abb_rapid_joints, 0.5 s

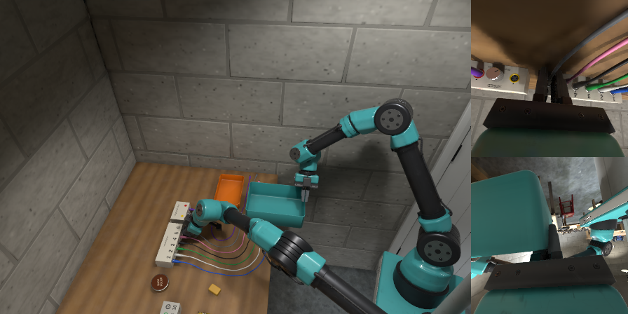R joints 8 30 106 20 59 -125, 509 -270 940, -17 62 -77, -96 -28 -1, 3. L joints -17 79 45 -54 44 64, 920 22 847, 51 15 -85, -28 96 0, 10. Camera 375 652 2021, 32 -66 -68, -91 -42 -2
T_ROB_R: MoveAbsJ [8.0,29.6,106.4,20.0,58.6,-125.1], vmax, fine, tool0;
T_ROB_R: g_MoveTo 2.8;
T_ROB_L: MoveAbsJ [-17.0,78.9,45.1,-53.6,44.4,63.8], vmax, fine, tool0;
T_ROB_L: g_MoveTo 9.8;

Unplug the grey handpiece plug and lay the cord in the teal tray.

T_ROB_R: MoveAbsJ [8.1,29.5,106.4,20.2,58.6,-125.4], vmax, fine, tool0;
T_ROB_R: g_MoveTo 0.5;
T_ROB_L: MoveAbsJ [-17.9,69.5,61.9,-62.6,37.7,74.0], vmax, fine, tool0;
T_ROB_L: g_MoveTo 0.0;
